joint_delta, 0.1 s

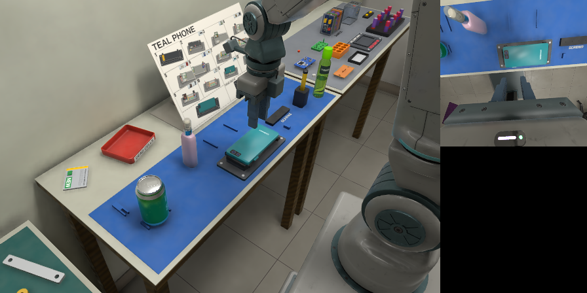R joints 4 5 -18 128 2 47 -19, 387 -130 895, 0 0 -100, -10 -100 0, 29. Torso joints 404. Base. Camera 120 431 1359, 41 -62 -67, -84 -55 0

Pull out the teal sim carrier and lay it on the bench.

R504506499521504474492494 B500500500
